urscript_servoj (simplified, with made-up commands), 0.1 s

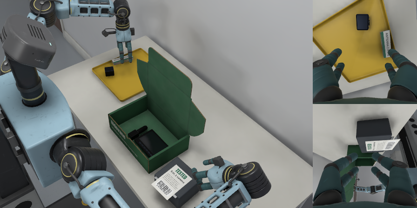R joints 137 97 -126 95 -50 98 7, 377 -390 164, 0 69 -72, -100 0 0, 29, tips 19 -23 131, 19 23 131, -19 23 131, -19 -23 131. L joints 118 47 -124 79 -69 82 89, 544 316 112, -1 0 -100, 43 90 -1, 99, tips 19 58 131, 19 -57 131, -19 -57 131, -19 57 131. Torso joints 578. Base. Camera -68 -738 1020, 42 56 -72, 80 -60 1
right: servoj([2.3913, 1.6907, -2.2013, 1.6586, -0.8683, 1.7104, 0.1264])
right: rq_move(188)
right: set_thumb([0.019, -0.023, 0.131])
right: set_index([0.019, 0.023, 0.131])
right: set_middle([-0.019, 0.023, 0.131])
right: set_ring([-0.019, -0.023, 0.131])
left: servoj([2.0537, 0.8203, -2.1586, 1.3744, -1.2002, 1.4323, 1.5602])
left: rq_move(29)
left: set_thumb([0.019, 0.058, 0.131])
left: set_index([0.019, -0.057, 0.131])
left: set_middle([-0.019, -0.057, 0.131])
left: set_ring([-0.019, 0.057, 0.131])
set_torso([0.578])
set_base([0.000, 0.000, 0.0000])

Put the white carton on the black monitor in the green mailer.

left: servoj([1.9437, 0.7066, -2.1501, 1.0270, -1.1581, 1.4497, 1.5470])
left: rq_move(28)
left: set_index([0.019, -0.058, 0.131])
left: set_ring([-0.019, 0.058, 0.131])
